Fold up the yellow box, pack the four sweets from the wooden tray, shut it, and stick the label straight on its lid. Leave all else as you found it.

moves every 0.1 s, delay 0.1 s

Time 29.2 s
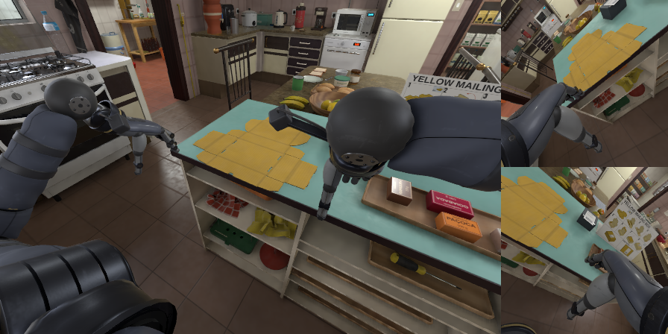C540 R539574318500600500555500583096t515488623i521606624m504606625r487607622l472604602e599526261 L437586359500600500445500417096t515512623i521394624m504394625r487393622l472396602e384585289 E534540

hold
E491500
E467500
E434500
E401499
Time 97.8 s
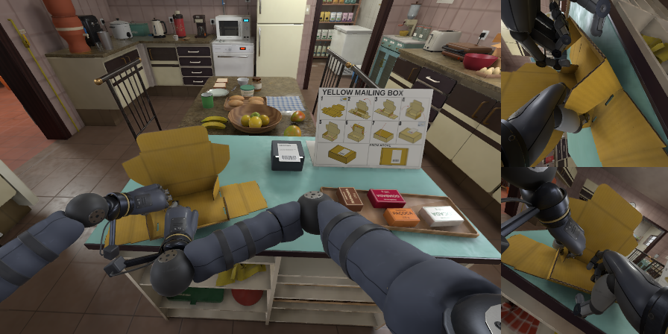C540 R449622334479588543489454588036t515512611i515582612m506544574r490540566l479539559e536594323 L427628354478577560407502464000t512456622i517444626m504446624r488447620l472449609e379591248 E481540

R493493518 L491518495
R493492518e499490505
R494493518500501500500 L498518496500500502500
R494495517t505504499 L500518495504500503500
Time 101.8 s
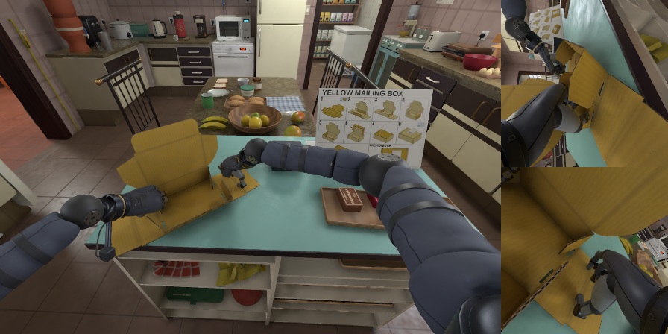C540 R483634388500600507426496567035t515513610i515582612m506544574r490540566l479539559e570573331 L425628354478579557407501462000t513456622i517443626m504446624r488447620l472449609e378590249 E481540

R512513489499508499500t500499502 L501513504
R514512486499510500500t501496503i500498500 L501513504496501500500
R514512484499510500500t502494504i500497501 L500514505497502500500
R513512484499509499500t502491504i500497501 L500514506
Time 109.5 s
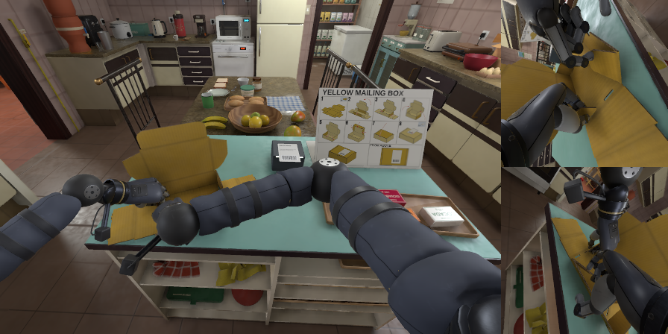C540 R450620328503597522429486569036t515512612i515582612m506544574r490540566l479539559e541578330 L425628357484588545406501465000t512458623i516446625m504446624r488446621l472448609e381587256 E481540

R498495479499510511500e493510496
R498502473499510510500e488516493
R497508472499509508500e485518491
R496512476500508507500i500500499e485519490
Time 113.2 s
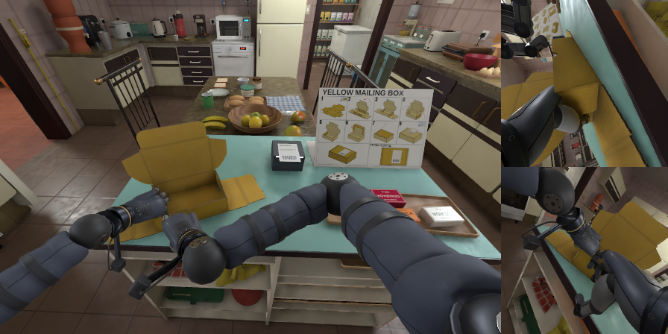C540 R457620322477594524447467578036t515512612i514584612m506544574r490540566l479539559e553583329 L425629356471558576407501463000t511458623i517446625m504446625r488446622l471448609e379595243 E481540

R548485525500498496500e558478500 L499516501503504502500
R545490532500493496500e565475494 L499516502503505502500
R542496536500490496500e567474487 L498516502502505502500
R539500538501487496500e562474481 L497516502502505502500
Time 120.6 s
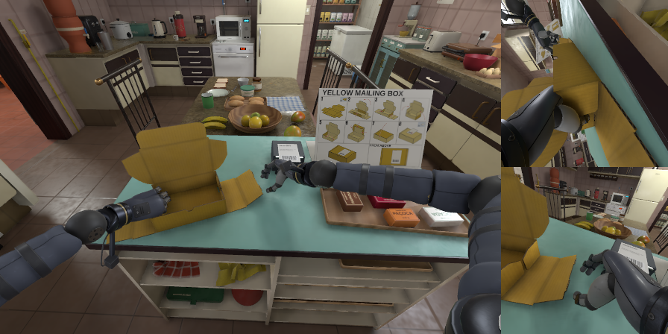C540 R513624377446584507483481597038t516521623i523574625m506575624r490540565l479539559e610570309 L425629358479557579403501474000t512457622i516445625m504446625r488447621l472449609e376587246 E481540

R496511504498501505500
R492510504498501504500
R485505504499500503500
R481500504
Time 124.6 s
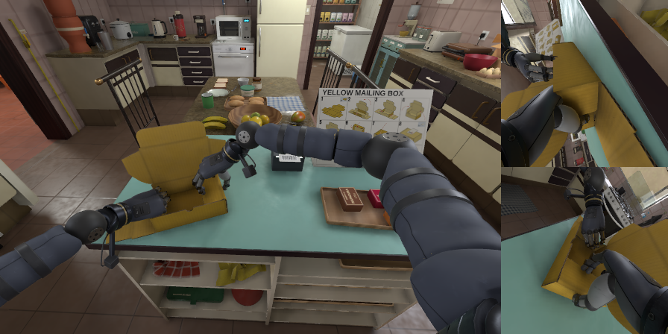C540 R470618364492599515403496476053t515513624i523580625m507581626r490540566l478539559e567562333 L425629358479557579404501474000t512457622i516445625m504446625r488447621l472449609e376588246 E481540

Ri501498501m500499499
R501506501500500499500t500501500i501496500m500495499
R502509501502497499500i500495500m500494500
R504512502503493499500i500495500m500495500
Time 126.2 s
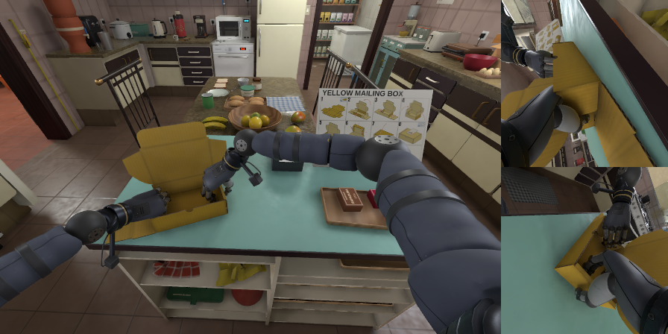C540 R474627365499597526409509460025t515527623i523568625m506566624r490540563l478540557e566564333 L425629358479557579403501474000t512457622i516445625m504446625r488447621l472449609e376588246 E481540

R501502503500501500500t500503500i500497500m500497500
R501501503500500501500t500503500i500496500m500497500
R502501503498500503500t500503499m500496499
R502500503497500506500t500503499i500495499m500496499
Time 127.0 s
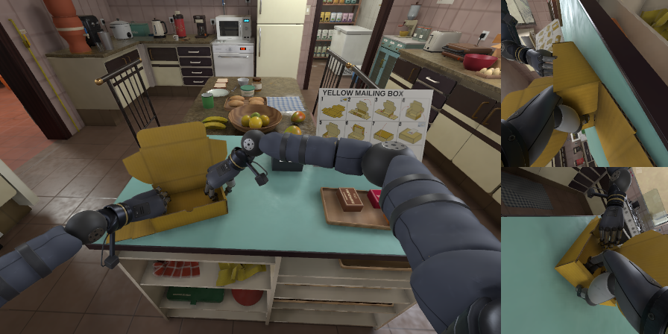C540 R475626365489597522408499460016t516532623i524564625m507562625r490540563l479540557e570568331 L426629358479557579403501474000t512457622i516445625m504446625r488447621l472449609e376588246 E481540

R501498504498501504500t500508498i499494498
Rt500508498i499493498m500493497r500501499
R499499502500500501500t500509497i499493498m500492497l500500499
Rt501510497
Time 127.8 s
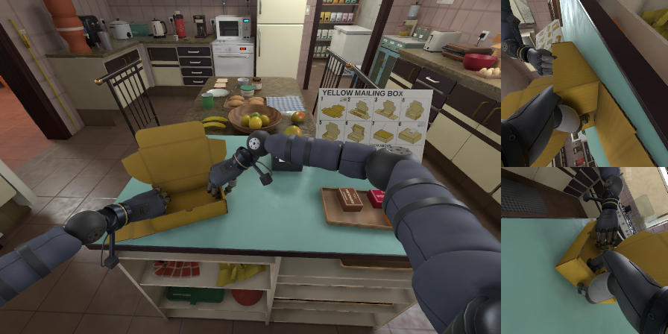C540 R476626365484597520408493460005t516537623i523557625m506556624r490542561l479540555e572569331 L425629358479557579403501474000t512457622i516445625m504446625r488447621l472449609e376587246 E481540

R498501502499500501500t501516494i499493497m500491496
R499501503498500504500t501518493i499491497m500489495
R500500503497500508500t501520492i499491497r500500499
R500500503496500510500t502521492m499488495
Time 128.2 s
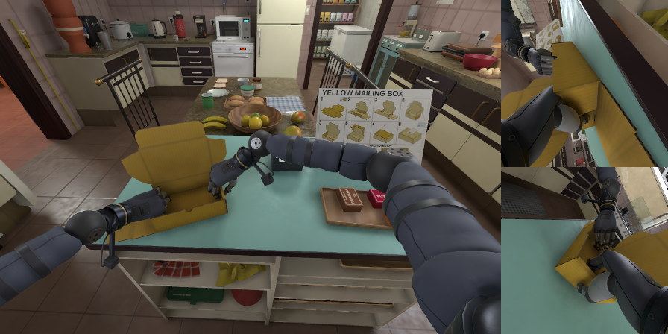C540 R476625366478596518409487461004t516537623i524556625m507556625r490541560l478540555e573572330 L425629358479557579403501474000t512457622i516445625m504446625r488447621l472449609e376587246 E481540

R500501503495500510500t502522491i498490496m498488494l500501499 L499516501
R500501503495500510500
R500500502496500510500t502523490i498489496m498486492r500501499
R499500502496500510500t502524489i497488495m499485491
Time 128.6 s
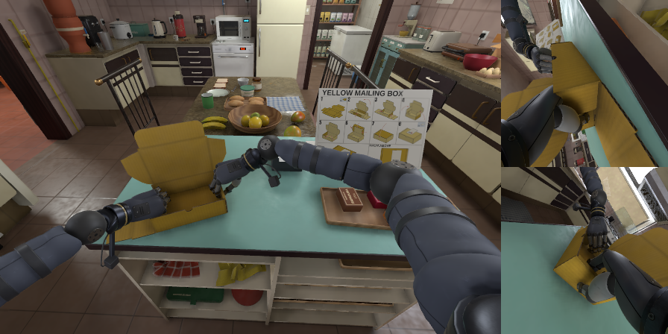C540 R476625366464593512412471462004t515538623i524557625m507556626r490542559l478541554e576578327 L425629358479557580403501474000t512457622i516444625m504446625r488447621l472449609e376587246 E481540

R499501502495500510500t503525489
R499501502495500510500t503526488i497487495m496484491l501500499
R499501502496500509500e502510496
R499500502497500506500t503528487i498486494m496482490r499500499
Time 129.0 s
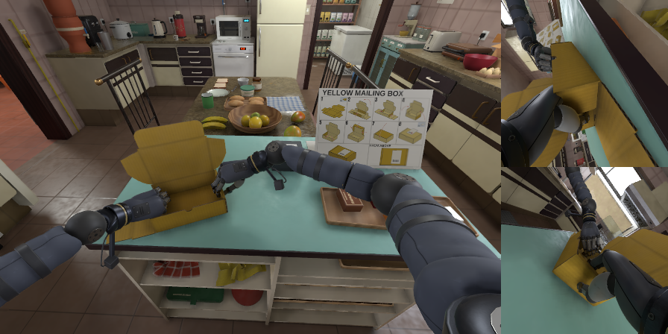C540 R476625366452588506417457465004t514537623i523557625m503556626r490542559l479541553e578583325 L425629358479557580403501474000t512457622i516444625m504446625r488447621l472449609e376587246 E481540

R498498502499500502500t505529486m502482489
R498498501502499497500t506530485i497485494
R497499500503499493500t505531485m499481488r500500499
R497500500504499491500t505532484i497485493m500480487l500500499
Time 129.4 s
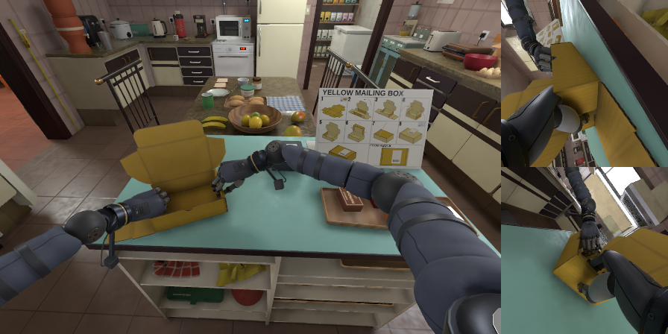C540 R476624366458590508414463464003t514538623i522556625m505556626r490542558l479541553e577580326 L425629358479557580403501474000t512457622i516444625m504446625r488448621l472449609e376587246 E481540

R497501500505500490500
R497502500505500489500t506533482i498483492r500501499l500501499
R497502500504500489500t506534481m499479487
R498502500502500493500
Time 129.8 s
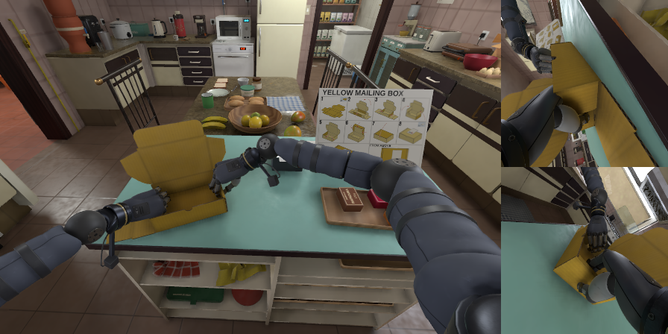C540 R476624366473595516410481462003t516537623i525555625m506555625r490543557l478542552e575573329 L425629358479557580403501474000t512457622i516444625m504446625r488448621l472449609e376587246 E481540

Rt505536479r500500499
hold
Rt505537479i494483492m499480487
hold
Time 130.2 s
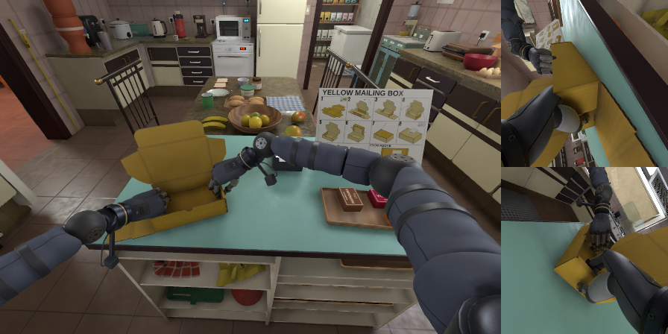C540 R476625365475595516409483461003t516537623i525555625m506555625r490543556l478542551e574573329 L425629358479557580403501474000t512457622i516444625m504446625r488448621l472449609e376587246 E481540

R498501502t505534481i495484492
R498502502500500498500t504531484i499486493m498482489l500500499 Lt506476489i504518493r500501499
R499504503501500497500t504528486i500487494m498484490
R499507503501500497500t504527488i500489496m498485491e497495502
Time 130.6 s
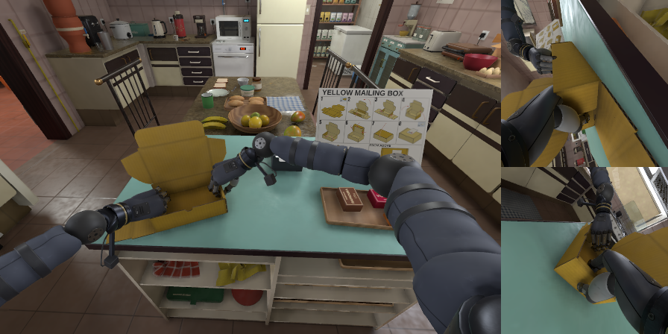C540 R476625366477596517409485461003t516537623i523556624m507555625r490543556l478542551e574572330 L425628358479556580403501474000t514458623i524445626m504447625r488448620l472449609e376588246 E481540

R499509502501500498500t503525489 Lt504477489i496516493m501505497
R500510502501500498500t502525489i498490496m497487492
R500514502t502524490m496487493
R501518502500500498500i499491497 L499517501
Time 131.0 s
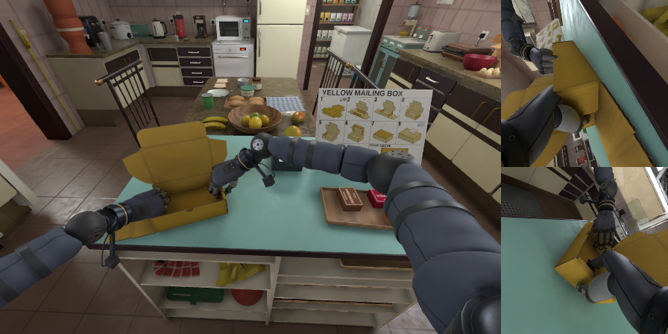C540 R476626366479596519409487461003t516537623i523555624m507555624r490543556l478542551e573571331 L425628359479556580404501474000t513458623i521445626m505447625r488448620l472449609e376588246 E481540

R501520503500500497500i498489496m498488495 L499515502501501501500
R501522503500500496500t502523490 L499515503
R500522503500500495500m498488494 L499514504
R500523503500500494500 L499513505501500501500
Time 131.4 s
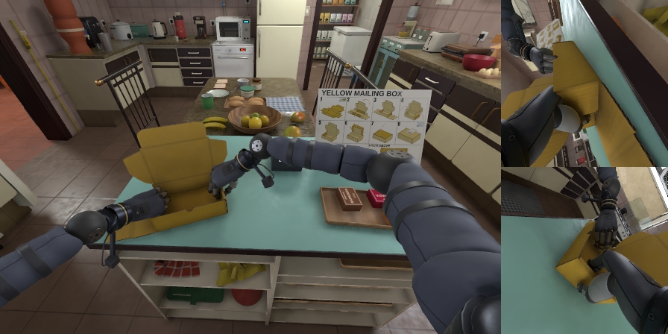C540 R475627367482596521408491461003t515537623i522555625m505555624r490543556l478542550e572571332 L425628359479556580404501474000t514458623i521445626m505447625r488447620l472449609e376588248 E481540

R500523504500500494500 L498512505502500501500
R501523504500500495500 L498512506
L498511506
L498511506
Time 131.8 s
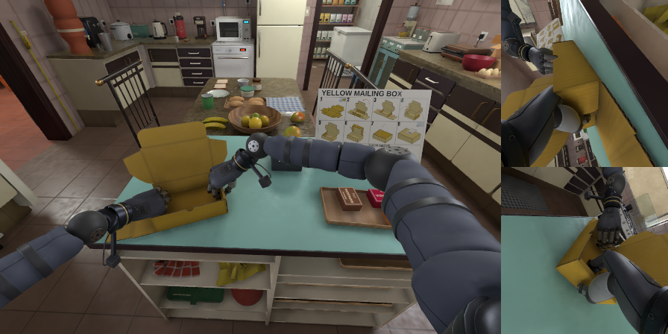C540 R475627367485596523408495461003t515536623i522555624m505554624r490543556l478542550e571569332 L425628360479555581404501473000t514458623i521445626m505446625r488447620l472449609e376588248 E481540

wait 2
Lt503478490
R501517504498500498500
R500512504
R500506504498500499500
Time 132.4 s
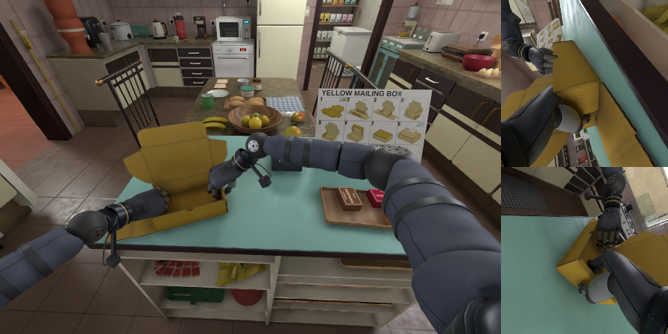C540 R476627366486597522408495461003t515536623i522555624m505554624r490543556l478542550e571569332 L425628360479555581404502474000t514458623i521445626m505446625r488447620l472449609e376588247 E481540

R500502503498499500500
R499501502
R499502502500500500500
Rt502516494i500493497m501493496r500501499
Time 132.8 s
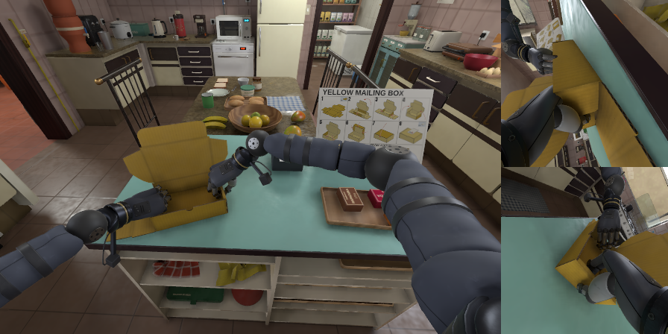C540 R476626366486597520408495460003t515536623i522555625m505554624r490543556l478542551e571569331 L425628359479555581404502474000t514458623i521444626m505446625r488447620l472449609e376588246 E481540

Rm501493497
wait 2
R500503501
R501503501
Rt501517494m499492496
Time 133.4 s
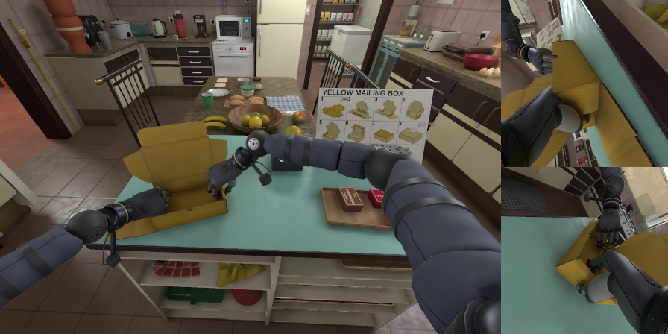C540 R476626366486597521408495460004t516536623i524556625m506555625r490543555l478542550e572569331 L425628359479555581404502474000t514457623i521445626m505446625r488447620l472449609e377588246 E481540

Rt501519493i498491497m499490495
Rt502522491i498490496m499489494
Rt502523491i498489496m500488494
L498510502
L498509502
L498508502
L498507502502500501500
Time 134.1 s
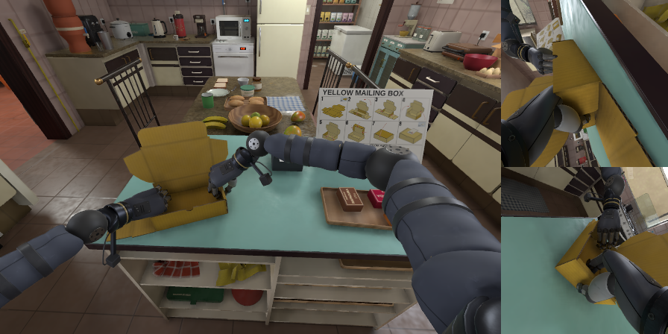C540 R476626366486597521408495460003t516536623i524556625m506554625r490543555l478542550e572569331 L425628359479555581404502474000t514457623i521445626m505446625r488447620l472449609e377588246 E481540

hold
hold
R501504501499502501500t503529486i497486493m499485491 L498505502t505472486i498520491m500508496l501501500
R501505500498503503500t503531485i497485493m498484491 L498504502t505470484i498521490m500509495
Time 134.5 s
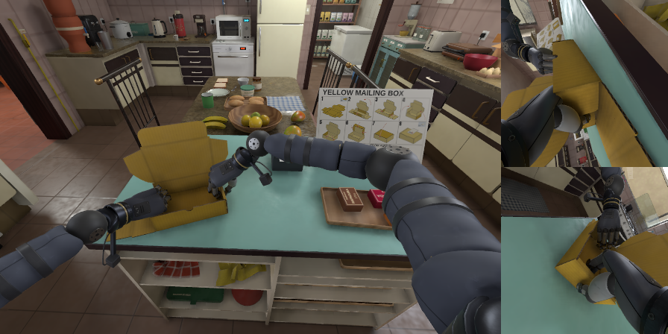C540 R476626365485597520408494462003t516537623i524555625m505554625r490543555l478542550e572569330 L425628359479555581404502474000t515457623i522445626m505446625r488447620l472449609e377588246 E481540

R502505500498504504500t504532484i496483493m500482490 Lr500502499
R502506500498504504500t505533484i496484493e508502497
R502510499
R502514500500501500500
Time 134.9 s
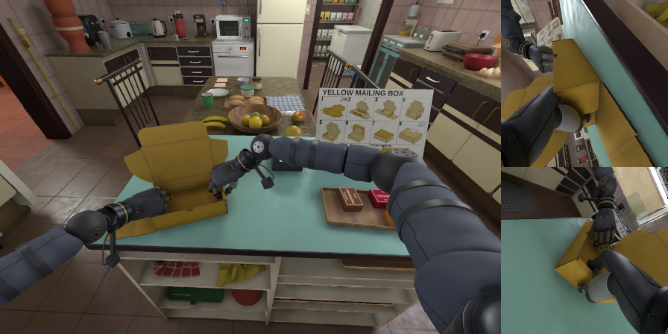C540 R476626365480596519407488466003t514537623i522555625m505555625r490543555l478542550e575570330 L425628359479554581404502473000t515457623i523445626m505446625r488447620l473450609e377588246 E481540

R502518501
R502521501499500497500m500483491
R502522501500500495500
R502523501500500494500
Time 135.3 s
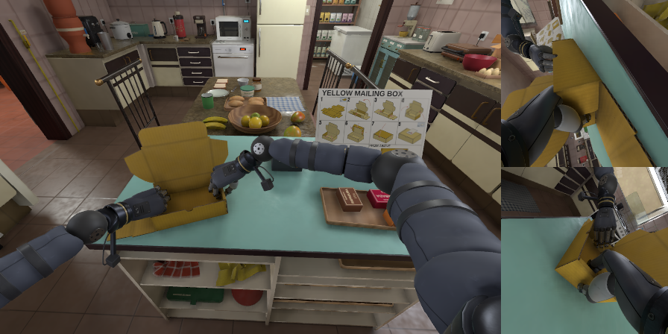C540 R476627366482596521406490466003t514537623i522555625m504555625r490543555l478542550e574570330 L425628360478554581404501473000t515457623i523445626m505446625r488447620l473450609e377588247 E481540

R502524502500500494500
R502525502500500494500
hold
hold
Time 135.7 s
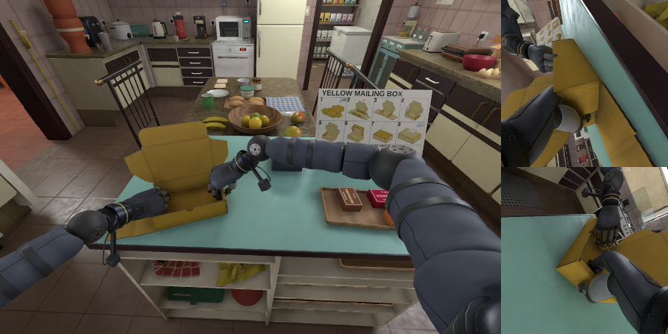C540 R476627366486596524406495466002t513537623i522555624m503555625r490543555l478542550e573568331 L425628360478554581404501473000t515457623i523445626m505446625r488447620l473450609e377589247 E481540

hold
R502524502499500494500
R501524502500500491500
R501523501500500490500
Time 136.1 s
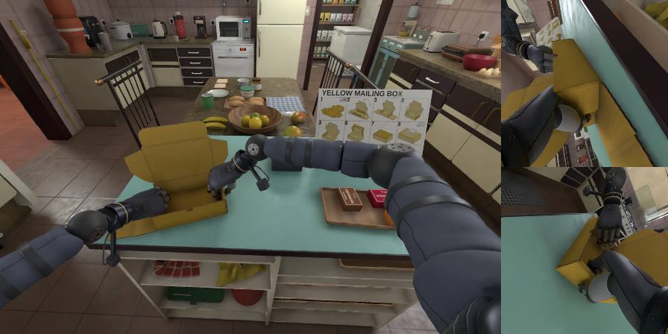C540 R476627366491596525406500467003t513537623i522555624m503554624r490543555l478542550e571566332 L425628360478554581404501473000t515457623i523445626m505446625r488447620l473450609e376589247 E481540

R501523501500500490500
R501522501501500491500
R501522502501500491500
R502521502
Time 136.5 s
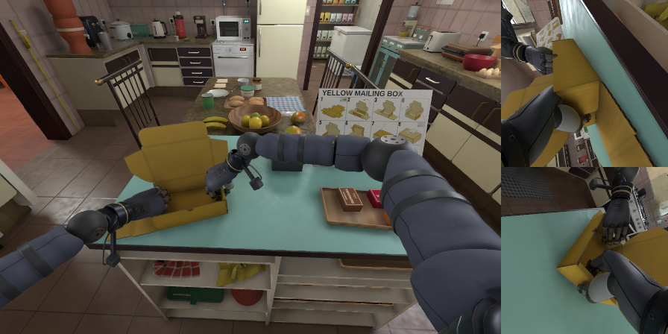C540 R475627366502596529406511467003t514535624i521553624m504553623r490543555l478542550e567563333 L425628360478554581404501473000t515457623i523445626m505446625r488447620l473450609e377589247 E481540

R503521502
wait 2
Rt505532485i499487494m501487493
Rt505530486i499488495m502488494
R504522502497500500500t504529488i499489496
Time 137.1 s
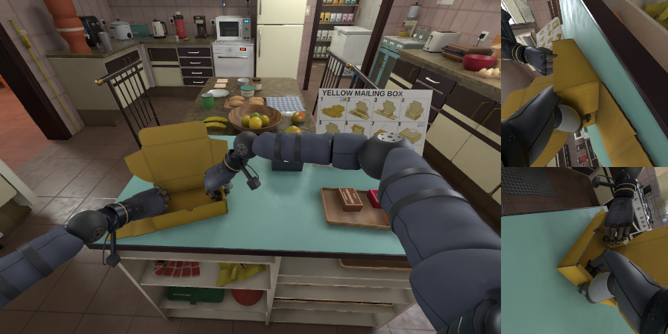C540 R475627366502596529406512467003t515534624i522553624m507552623r490543555l478542550e567563333 L425628360478554581404501473000t515457623i523445626m505446625r488447620l473450609e377588247 E481540

R506522501496500503500t503529488i498490496m496489495
R506523501496499505500t503528489i499491497
R506523502496499505500m497490495e507513497
R506523502496500504500t504526489e506514497 Lt503470484i497521490r501504499
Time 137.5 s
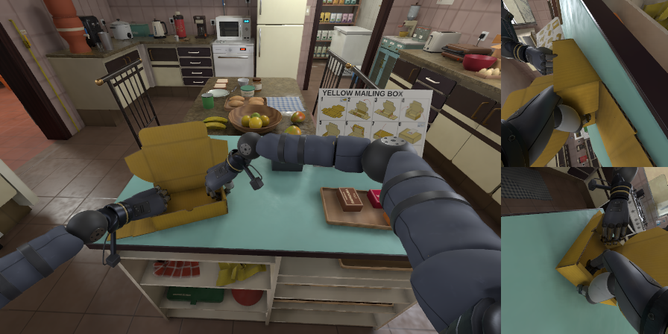C540 R475627366495596526406504467003t514535623i523553624m505553624r490543555l478542550e570565332 L425628360478554581404501473000t515457623i523445626m505446625r488447620l473450609e377589247 E481540

R505524503496500504500t504526490i498491496e507515496
R505524502m499489495e504513497
hold
hold
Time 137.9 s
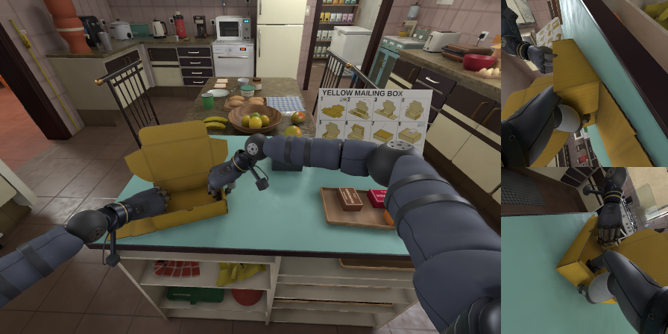C540 R476627366489596524406497467003t514536623i523554624m507554624r490543555l478542550e572567332 L425628360478555581404501473000t514457623i520445626m505446625r488447621l473450609e376588247 E481540

hold
hold
R504524501497500499500t503520493i498492497m499490496
R504525501497500500500t503518494m499491496
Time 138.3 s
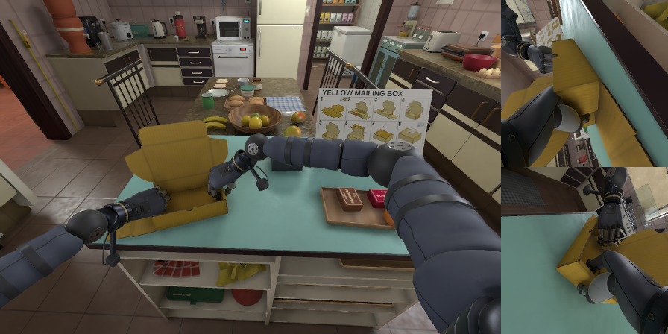C540 R476627366488596524406497467003t514536623i523554624m507554624r490543555l478542550e572567332 L425628360478555581404501473000t514457623i520445626m505446625r488447621l473450609e377588247 E481540

R504526501497500501500t503516495i499494498m499492497
R504526501497499501500t503515496
R504527501497499501500t503514496m499493497 Li500520491r500505498
R504527501497500501500t503513496i499495498
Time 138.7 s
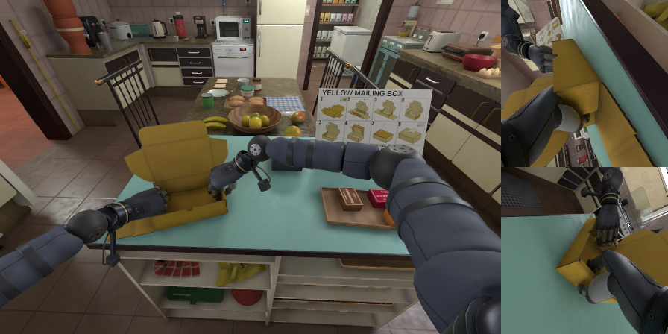C540 R476627366484596523406492467004t513535623i523554624m506554625r490544555l478542550e574569331 L425628360478555581404501473000t514457623i520445626m505446625r488447621l473450609e377588247 E481540

Rt503513497i499495499r500499500
R504527501
Rm500494498
hold
Rt503512497i500496498 Lr501506497
hold
Rt503515496i499494498m500492497r500499500l501500501 L500504503t503477489i501516493m500507496r501504498l499500500
R504524501497500498500t504524491i498490496m499488494r500499501 L500502503t501492497i501505498m500502499r500501499l499500500
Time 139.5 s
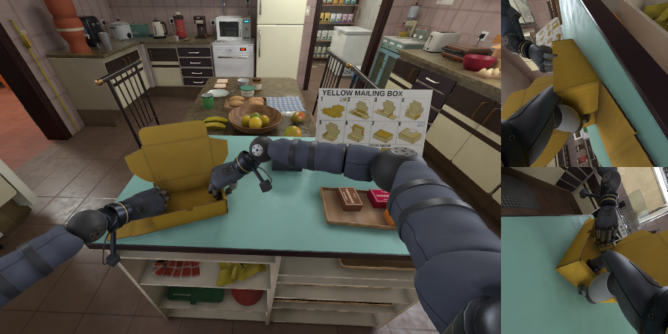C540 R476627366483596523406491467004t513535623i523554624m506554625r490544556l478542550e574569331 L425628360478555581404501473000t514457623i518445626m504446625r488447621l473450609e377588247 E481540

R503522501497500497500t505526490i498489496m499487494 L500500503t500501500i500499500m500499500r500499500l500499500
R502519500t505526489r500499500 L499499503t500502500i499498500m500498500r500498500l501498500
R502516500498500497500i498488495 L499497503501500500500t500503500i499497500m500497500r500497500l500496500
R501513500 L499494501496498499500t500503500i499496500m500496500r500496500l499495500
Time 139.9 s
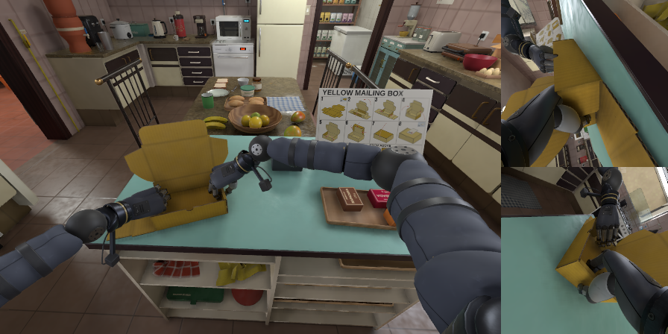C540 R476627365485596523406493467003t514537623i524555625m506555625r490543556l478542551e574568330 L425626359478554581404501473002t514460623i518442626m504444625r488445621l473448609e376588246 E481540

R501511500498499497500 L498490498490496497500t500513501i501490500m500490500r500490500l500485500
L496484496483493494500i502492500r500490500l500488500
R501511499 L494479494477491491500t501509501r500492500l500490500
R501511499499500499500 L493471495474492488500i502499500l500494500
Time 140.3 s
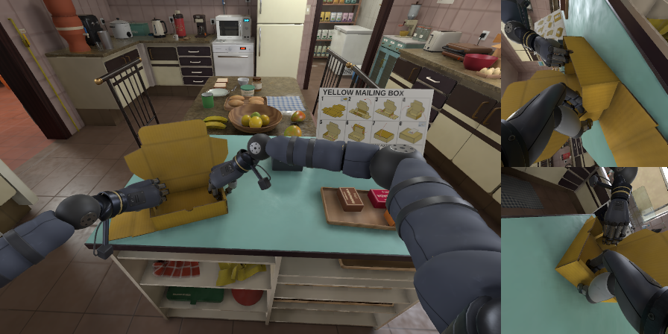C540 R476627365486597522406494467003t514536623i524555625m506555625r490543556l478542551e574568330 L423620356477574563407502464023t514472624i520433626m504434625r488434621l472435609e375582249 E481540

L492467497474493486500t501501500m500499500
L492473498476490485500l501497500
L490484498478486486500e503483513
L488492499479482487500
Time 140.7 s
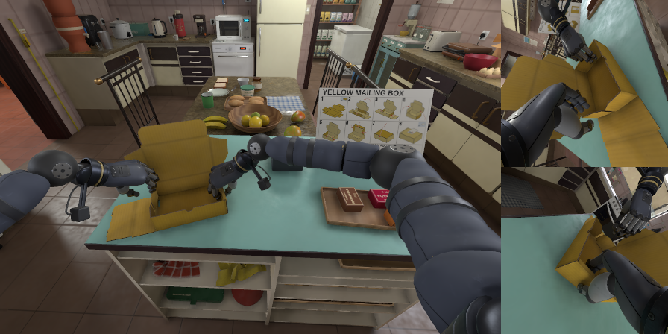C540 R476627365486597522406494467003t514536623i524555625m506555625r490543556l478542551e574568330 L420609353489595529415506448024t515472624i521433626m504433625r488433621l473431609e376573256 E481540

L487498499481481489500
L492501500489489494500
hold
L499501501500499500500
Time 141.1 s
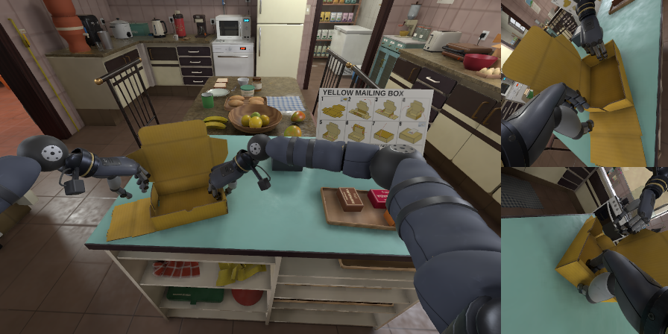C540 R476627365486597522406494467003t514536623i524555625m506555625r490543556l478542551e574568330 L417608351496599510426504433024t515473624i521433626m504433625r488433621l473431609e377571258 E481540

hold
hold
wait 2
L500501501
L501500499
